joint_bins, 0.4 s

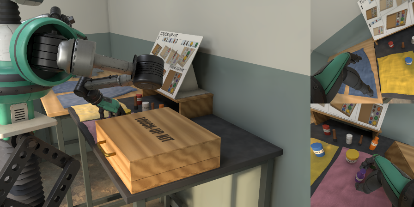R joints 78 37 -111 132 19 -93 144, 367 -51 41, 20 29 -94, 83 -55 1, 46, tips 15 16 125, 23 77 126, 7 77 125, -10 41 63, -22 40 57. L joints 88 77 -67 120 -108 78 -138, 479 287 283, 0 0 -100, -100 1 0, 96, tips 15 12 123, 21 -106 124, 4 -106 125, -13 -107 122, -28 -104 102. Torso joints 286. Base. Camera -412 -1020 509, 70 64 -31, 66 -75 -3

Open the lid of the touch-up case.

120 131 135 128 125 126 122 122 128 128 128 128 128 128 128 128 128 128 127 130 128 128 129 128 127 128 127 128 128 128 255 128 128 128 128 128 128 128 128 128 128 128 128 128 128 128 130 128 128 128
